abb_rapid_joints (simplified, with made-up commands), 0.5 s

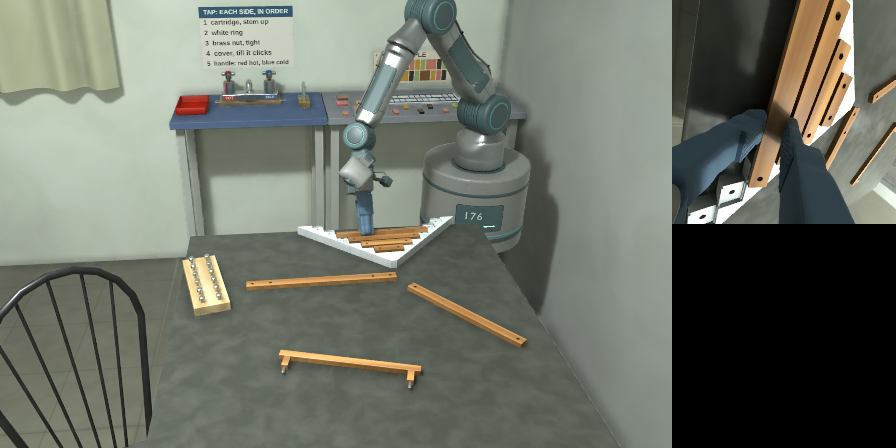R joints 49 33 114 64 32 -28, 481 -346 787, 52 11 -84, 82 18 54, 21. Torso joints 51. Base. Camera 1966 -327 1584, -88 -6 -46, -7 100 0
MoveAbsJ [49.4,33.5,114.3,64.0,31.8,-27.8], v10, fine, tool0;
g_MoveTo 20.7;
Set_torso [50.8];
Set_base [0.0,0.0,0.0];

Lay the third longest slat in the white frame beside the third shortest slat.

MoveAbsJ [49.5,33.0,114.3,62.9,32.1,-26.6], v10, fine, tool0;
g_MoveTo 36.1;
